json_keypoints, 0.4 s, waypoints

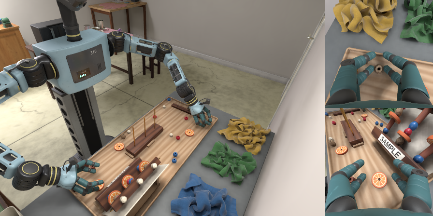R 484 -306 71, 42 72 -56, 87 -50 0, 61, tips 19 -39 131, 19 39 131, -19 39 131, -19 -39 131. L 677 270 37, 66 11 -75, 17 -99 0, 14, tips 19 16 130, 19 -14 129, -19 -18 131, -19 18 131. Base. Camera 910 -486 736, -45 64 -63, 81 59 2
{"right": {"points": [434.2, -391.6, 138.4, 448.9, -285.2, 71.2, 519.3, -326.0, 71.3], "thumb": [18.6, -38.9, 131.1], "index": [18.6, 38.6, 131.3], "middle": [-18.6, 38.6, 131.3], "ring": [-18.6, -38.6, 131.3]}, "left": {"points": [598.4, 256.7, 127.0, 680.0, 253.5, 37.5, 674.3, 286.6, 37.4], "thumb": [18.6, 15.6, 130.0], "index": [18.6, -14.3, 129.4], "middle": [-18.6, -18.2, 130.5], "ring": [-18.6, 18.1, 130.7]}, "base": [0.0, 0.0, 0.000]}

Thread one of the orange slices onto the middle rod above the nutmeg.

{"right": {"points": [434.2, -391.6, 138.4, 448.7, -285.2, 71.2, 519.6, -326.1, 71.3], "thumb": [18.6, -39.2, 131.1], "index": [18.6, 39.1, 131.3], "middle": [-18.6, 39.1, 131.3], "ring": [-18.6, -39.1, 131.3]}, "left": {"points": [581.1, 233.6, 156.3, 662.5, 228.6, 66.8, 657.7, 261.3, 66.7], "thumb": [18.6, 15.1, 129.2], "index": [18.6, -13.7, 129.2], "middle": [-18.6, -13.7, 129.2], "ring": [-18.6, 13.7, 129.2]}}
